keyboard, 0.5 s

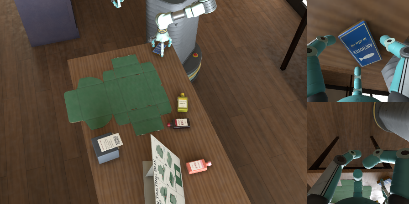R -229 1436 1914, 0 100 0, 97 0 -24, 9, tips 0 0 146, 16 10 108, -16 9 108. L 67 1560 1635, 0 100 0, -89 0 46, 101, tips 0 59 146, 51 -29 146, -51 -30 146. Base. Camera 1586, 1 80 61, 100 -1 0

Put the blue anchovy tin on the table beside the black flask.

R> x1 L> x17 thumb 0 -10 0 index -9 5 0 middle 9 5 0
